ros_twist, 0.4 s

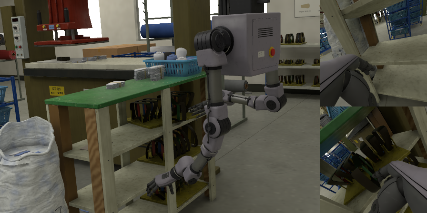R 531 -256 757, 52 79 -32, 78 -60 -20, 96, tips 15 -13 123, 26 104 125, 5 106 126, -16 106 122, -40 102 103. L 378 214 450, 35 -13 -93, -71 -68 -17, 96, tips 15 12 123, 26 -105 124, 5 -106 125, -16 -106 122, -40 -102 103. Base. Camera -931 1529 1270, 68 -70 -20, -72 -69 -6

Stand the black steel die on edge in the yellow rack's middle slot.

right_twist: {linear: {x: -0.013, y: 0.096, z: -0.010}, angular: {x: -0.01, y: 0.15, z: -0.20}}
right_gripper: {position: 0.096}
right_thumb: {thumb_x: 0.000, thumb_y: 0.000, thumb_z: 0.000}
right_index: {index_x: 0.000, index_y: 0.000, index_z: 0.000}
right_middle: {middle_x: 0.000, middle_y: 0.000, middle_z: 0.000}
right_ring: {ring_x: 0.000, ring_y: 0.000, ring_z: 0.000}
right_little: {little_x: 0.000, little_y: 0.000, little_z: 0.000}
left_twist: {linear: {x: 0.000, y: 0.000, z: 0.000}, angular: {x: 0.00, y: 0.00, z: 0.00}}
left_gripper: {position: 0.096}
left_thumb: {thumb_x: 0.000, thumb_y: 0.000, thumb_z: 0.000}
left_index: {index_x: 0.000, index_y: 0.000, index_z: 0.000}
left_middle: {middle_x: 0.000, middle_y: 0.000, middle_z: 0.000}
left_ring: {ring_x: 0.000, ring_y: 0.000, ring_z: 0.000}
left_little: {little_x: 0.000, little_y: 0.000, little_z: 0.000}
cmd_vel: {linear: {x: 0.000, y: 0.000}, angular: {z: 0.000}}
